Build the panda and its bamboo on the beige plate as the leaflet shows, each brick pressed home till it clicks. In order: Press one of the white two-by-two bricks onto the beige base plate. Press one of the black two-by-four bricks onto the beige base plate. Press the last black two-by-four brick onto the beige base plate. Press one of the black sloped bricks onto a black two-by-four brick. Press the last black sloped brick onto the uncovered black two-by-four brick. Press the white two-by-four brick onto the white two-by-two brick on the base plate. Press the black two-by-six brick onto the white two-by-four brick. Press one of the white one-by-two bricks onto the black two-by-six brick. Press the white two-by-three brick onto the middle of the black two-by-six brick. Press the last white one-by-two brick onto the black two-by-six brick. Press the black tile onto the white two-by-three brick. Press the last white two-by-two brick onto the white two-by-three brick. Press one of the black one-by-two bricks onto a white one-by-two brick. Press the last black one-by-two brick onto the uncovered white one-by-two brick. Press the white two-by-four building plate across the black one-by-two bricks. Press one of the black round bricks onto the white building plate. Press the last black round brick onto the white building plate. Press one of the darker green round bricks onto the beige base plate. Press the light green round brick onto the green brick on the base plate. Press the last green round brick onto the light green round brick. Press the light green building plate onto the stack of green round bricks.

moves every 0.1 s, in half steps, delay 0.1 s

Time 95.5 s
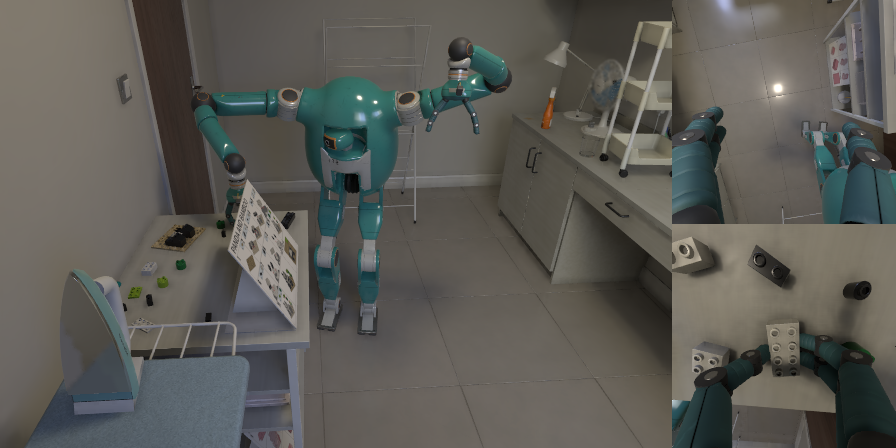C530 R407718631500600500403500477026t500479645i512522646m488522646e372622685 L590622610496597478401500517126t500575645i512426647m488426647e640598670

R476460488500504500500
R452452478500508500500
R430452468500514500500
R416456460500522500500
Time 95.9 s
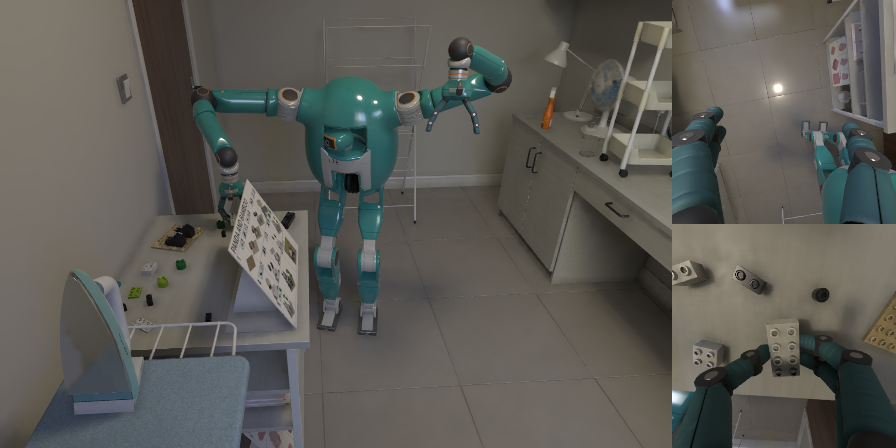C530 R399710628500600500402500482026t500479645i512521646m488522646e372619687 L590622610496597478401500517126t500575645i512426647m488426647e640598670

R411460459500524500500
R408468457500526500500
R405476458500528500500
R403488456500528500500e506508470
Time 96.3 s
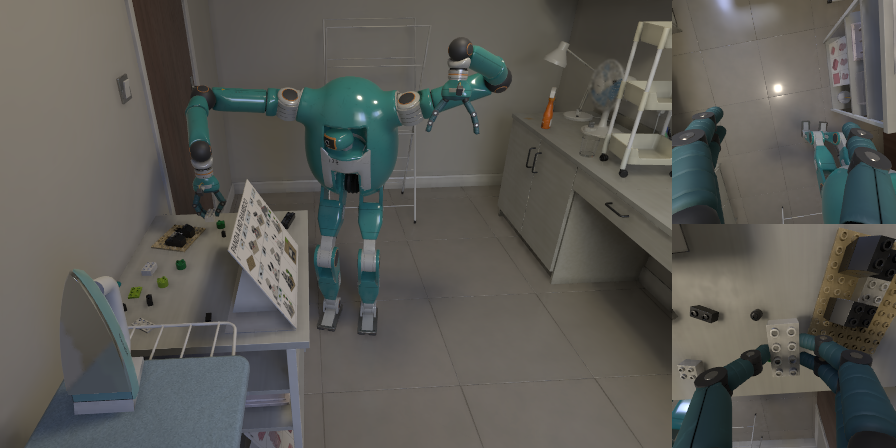C530 R380702619500600500400500501026t500479645i512521646m488522646e372617688 L590622610496597478401500517126t500575645i512426647m488426647e640598670

R405496455500524500500e510510461
R408502457500522503500e512522455
R416506460500518503500
R436514472499512502500
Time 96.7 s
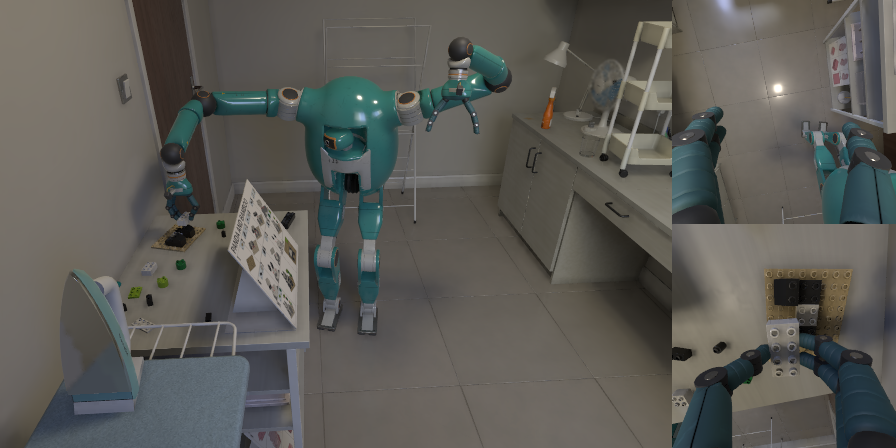C530 R360701610500600500402500518026t500479645i512521646m488522646e374620680 L590622610496597477401500517126t500575645i512426647m488426647e640597671

R461516482499506502500
R480510491
R491504496
hold
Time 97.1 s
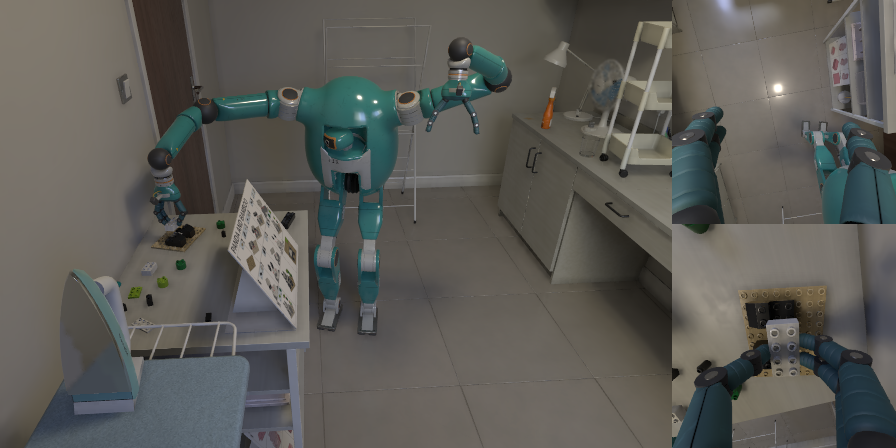C530 R352703607500600500402500522026t500479645i512521646m488522646e376625674 L590622610496597478401500517126t500575645i512426647m488426647e640597671

hold
hold
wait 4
R501512498502502501500
R503524500502504504500
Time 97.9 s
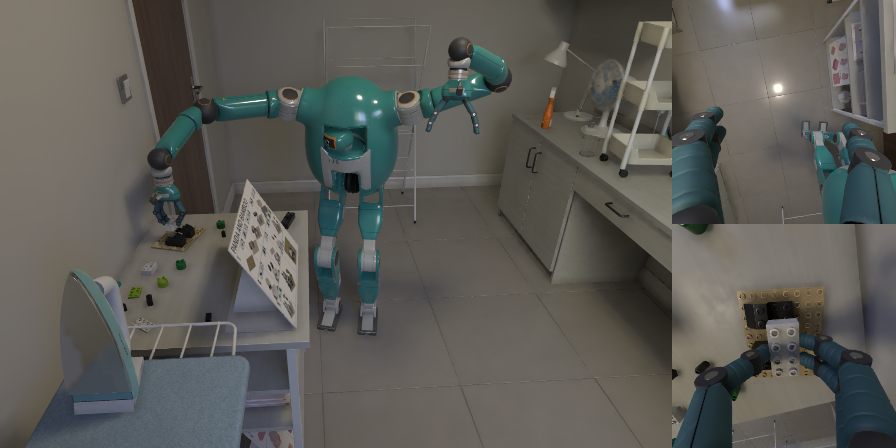C530 R352703607499600500403499522026t500479645i512521646m488522646e376625674 L590622610496597478401500517126t500575645i512426647m488426647e640597671

R503528500
R503522500
R503516500
R501514498
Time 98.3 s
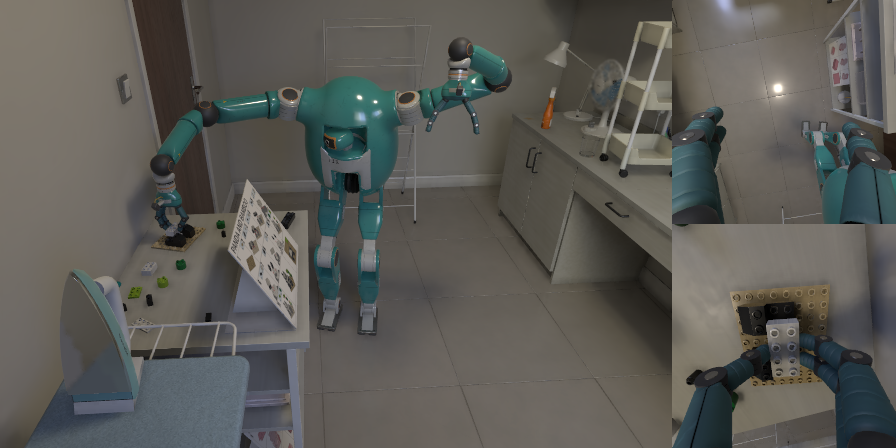C530 R352709606498600501403498524026t500479645i512521646m488522646e377627673 L590622610496597478401500517126t500575645i512426647m488426647e640597671

R500512500
R500510500
R500512500
R500518500
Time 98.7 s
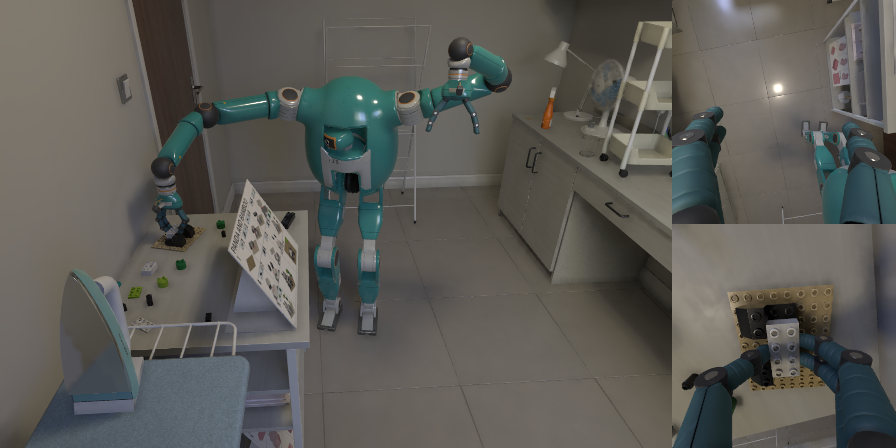C530 R352711606498600501403498524026t500479645i512521646m488522646e377629672 L590622610496597477401500517126t500575645i512426647m488426647e640597671

R500528500
R500538500
R502536501
R502530501
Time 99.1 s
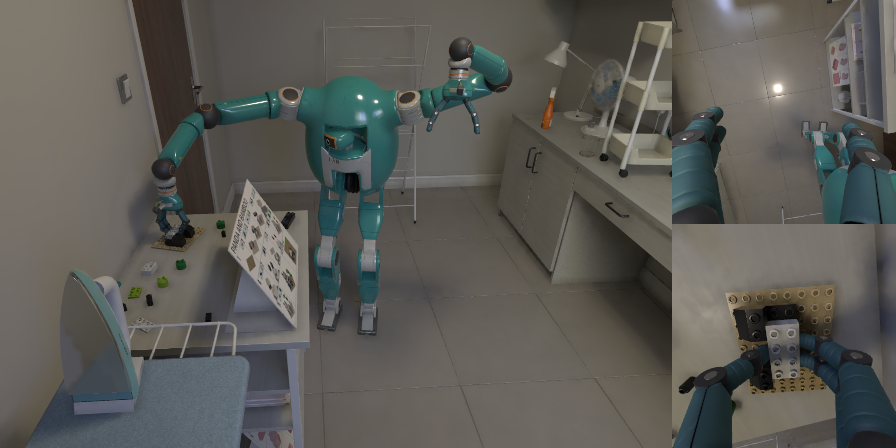C530 R352712606497600500403497524025t500479644i512521646m488522646e377630672 L590622611496597477401500517126t500575645i512426647m488426647e640597671

R500520500
R500510500
R500508500
hold
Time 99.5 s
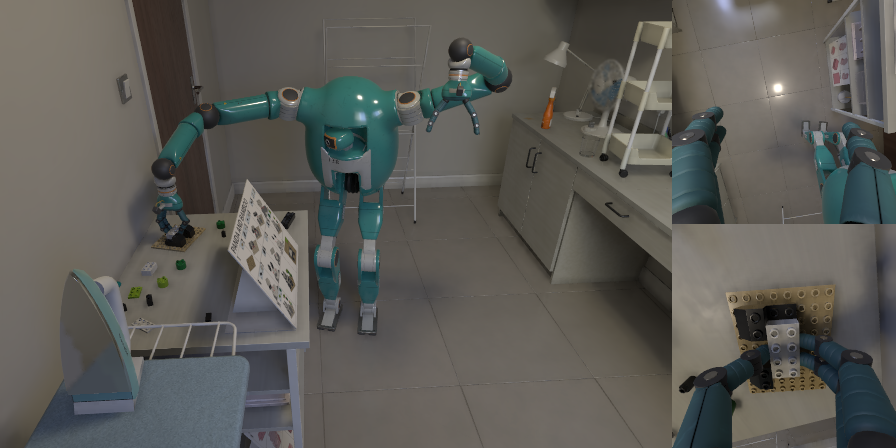C530 R352712606498600501403497524025t500479644i512521646m488522646e377629672 L590622610496597478401500517126t500575645i512426647m488426647e640597671

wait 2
R500504500t500517494i500486496m500487496
R500502500t500506498i500495499m500495499
R500500500t500499500i500501500m500501500
Rt500498500i500502500m500502500
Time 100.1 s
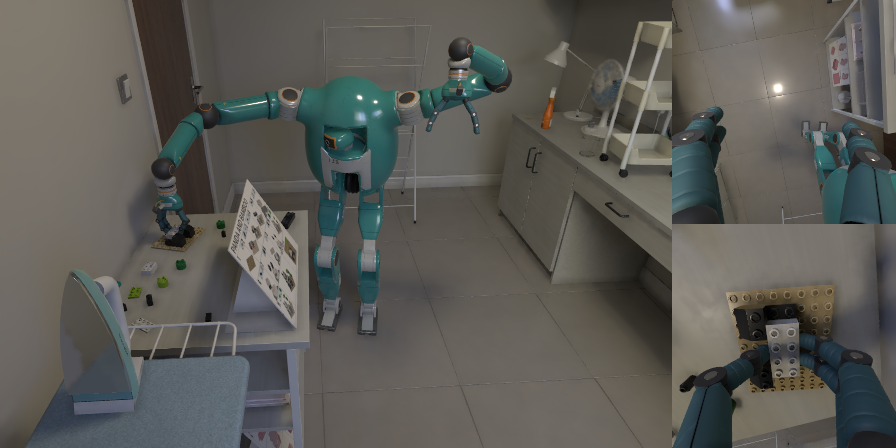C530 R352712606498600501403498524027t500478645i512522646m488522646e377629672 L590622610496597478401500517126t500575645i512426647m488426647e640597671

Rt500497500i500503500m500503500
Rt500497500i500504500m500504500
R500498500t500494500i500505500m500505500
R500492500
R503470500
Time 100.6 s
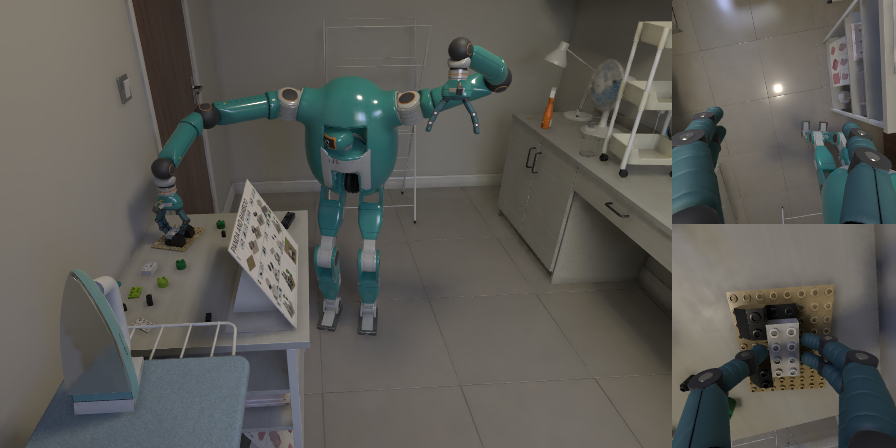C530 R352711606498600501403498524040t500471645i512528647m488528646e377629672 L590622610496597477401500517126t500575645i512426647m488426647e640597671

R510450502
R538448515
R574460527
R596482534
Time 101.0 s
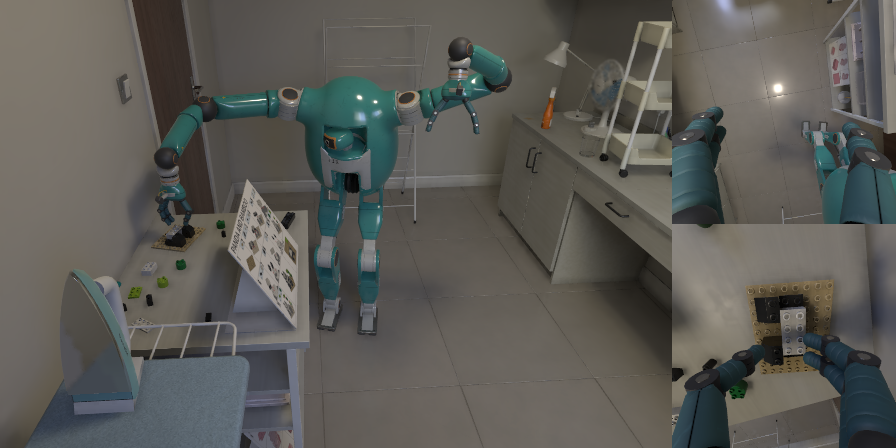C530 R358702608498600501403498524042t500470645i512529647m488529646e375624676 L590622610496597478401500517126t500575645i512426647m488426647e640597671

R605500535e492472529
R607510536
R608512537501498498500
R608514537
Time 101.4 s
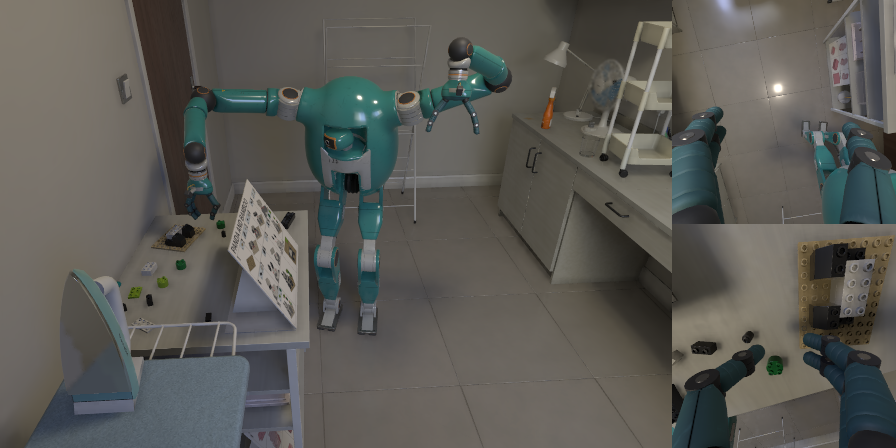C530 R381702615497600501403497524042t500470645i512529647m488529646e373618683 L590622610496597478401500517126t500575645i512426647m488426647e640597671

R607514536
R607512536500500497500
R607512536500498497500
R607514536
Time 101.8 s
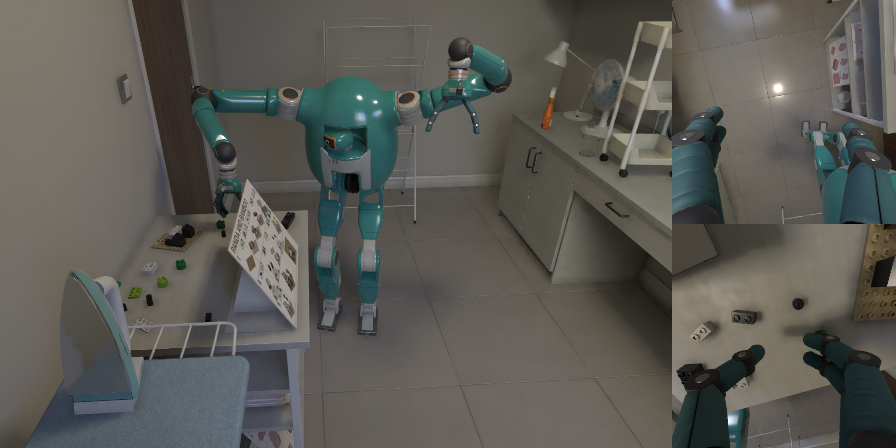C530 R404704623498600500403498523042t500470645i512529647m488529646e373618684 L590622610496597478401500517126t500575645i512426647m488426647e640597671

R607514536e511512464
R605512535500500497500e516514457
R605512535
R602512535
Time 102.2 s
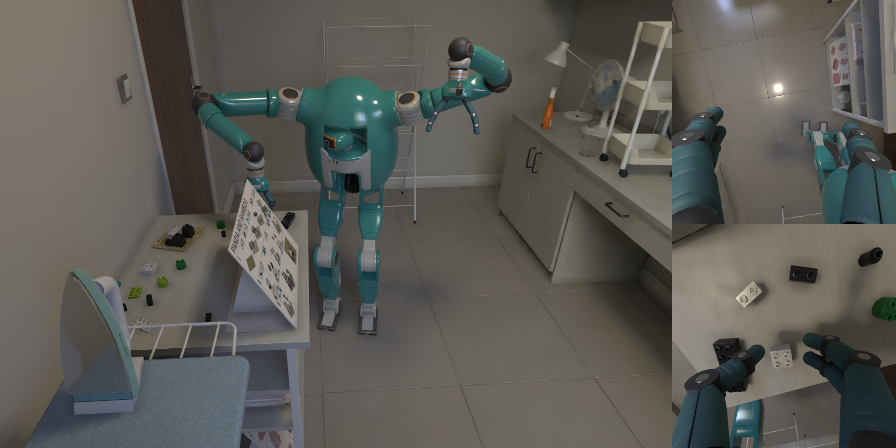C530 R430708631500600500402500522042t500470645i512529647m488529646e376622674 L590622610496597478401500517126t500575645i512426647m488426647e640598670

R596512534
R575510526
R550506516
R527504510
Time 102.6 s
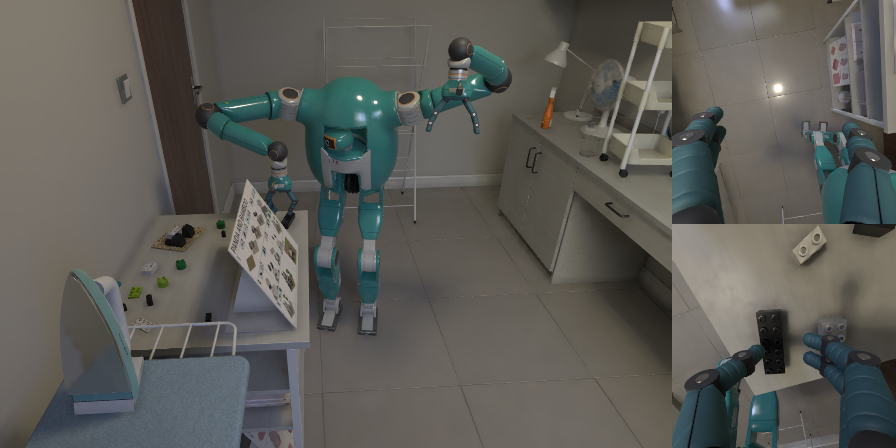C530 R447710637500600500402500522042t500470645i512529647m488529646e382628663 L590622610496597478401500517126t500575645i512426647m488426647e640598670

R512502504500498500500
hold
hold
R500500500
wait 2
R502518501
